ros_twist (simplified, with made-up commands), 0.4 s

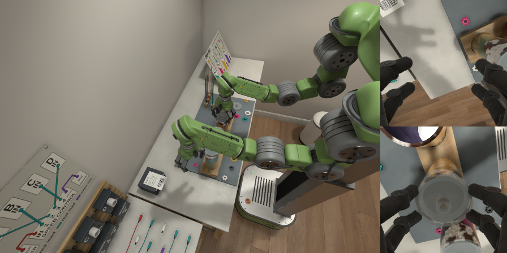R 461 -68 235, 0 0 -100, -96 27 0, 58, tips 19 -37 146, 18 37 146, -18 36 146, -18 -37 146. L 529 268 293, 0 0 -100, -46 -89 0, 76, tips 18 46 146, 18 -46 147, -18 -46 146, -18 46 147. Base. Camera 359 564 1022, 27 -52 -81, -93 -35 -8

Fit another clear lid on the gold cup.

right_twist: {linear: {x: 0.000, y: 0.000, z: 0.000}, angular: {x: 0.00, y: 0.00, z: 0.00}}
right_gripper: {position: 0.069}
right_thumb: {thumb_x: 0.002, thumb_y: -0.062, thumb_z: 0.008}
right_index: {index_x: -0.005, index_y: 0.083, index_z: 0.014}
right_middle: {middle_x: -0.005, middle_y: 0.083, middle_z: 0.015}
right_ring: {ring_x: -0.005, ring_y: -0.083, ring_z: 0.014}
left_twist: {linear: {x: 0.000, y: 0.000, z: 0.000}, angular: {x: 0.00, y: 0.00, z: 0.00}}
left_gripper: {position: 0.077}
left_thumb: {thumb_x: 0.000, thumb_y: 0.000, thumb_z: 0.000}
left_index: {index_x: 0.000, index_y: 0.000, index_z: 0.000}
left_middle: {middle_x: 0.000, middle_y: 0.000, middle_z: 0.000}
left_ring: {ring_x: 0.000, ring_y: 0.000, ring_z: 0.000}
cmd_vel: {linear: {x: 0.000, y: 0.000}, angular: {z: 0.000}}
